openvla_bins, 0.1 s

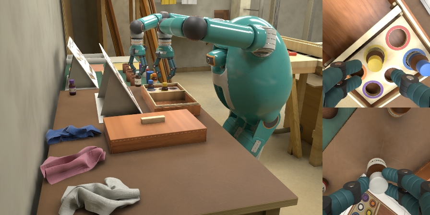R -127 -191 1671, -1 94 35, 87 18 -46, 14, tips 0 -16 145, 12 15 146, -12 16 147. L 16 -156 1517, -1 94 34, -87 -18 47, 37, tips 0 27 146, 12 -26 147, -12 -26 147. Base. Camera 502, 0 -94 -34

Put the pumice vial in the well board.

128 121 125 128 128 128 1 128 130 127 128 127 128 128 127 128 129 122 121 128 128 128 75 128 128 128 128 128 128 128 128 128 128 128 128
